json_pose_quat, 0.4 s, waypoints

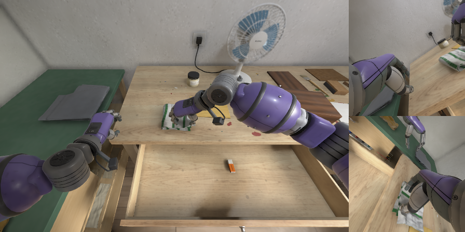R 475 -38 234, 19 -6 -98, 17 98 -3, 43, tips 15 18 124, 21 76 125, 4 76 125, -13 77 121. L 439 214 259, 56 0 -83, -83 0 -56, 31, tips 15 -23 125, 21 -70 125, 4 -70 125, -12 -71 121. Base. Head 0 49. Camera 143 0 652, 66 0 -75, 0 -100 0
{"right": {"position": [0.475, -0.038, 0.234], "rotation": [0.100, 0.085, 0.991, -0.024], "gripper": 0.043, "thumb": [0.015, 0.018, 0.124], "index": [0.021, 0.076, 0.125], "middle": [0.004, 0.076, 0.125], "ring": [-0.013, 0.077, 0.121]}, "left": {"position": [0.439, 0.214, 0.259], "rotation": [0.207, -0.676, 0.676, -0.208], "gripper": 0.031, "thumb": [0.015, -0.023, 0.125], "index": [0.021, -0.070, 0.125], "middle": [0.004, -0.070, 0.125], "ring": [-0.012, -0.071, 0.121]}, "base": [0.000, 0.000, 0.000], "head": [0.001, 0.851]}

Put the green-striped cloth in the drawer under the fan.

{"right": {"position": [0.555, 0.037, 0.224], "rotation": [-0.005, 0.012, 0.992, -0.128], "thumb": [0.015, 0.017, 0.124], "index": [0.021, 0.075, 0.125]}, "left": {"position": [0.439, 0.215, 0.259], "rotation": [0.206, -0.676, 0.677, -0.208], "index": [0.021, -0.069, 0.125]}}
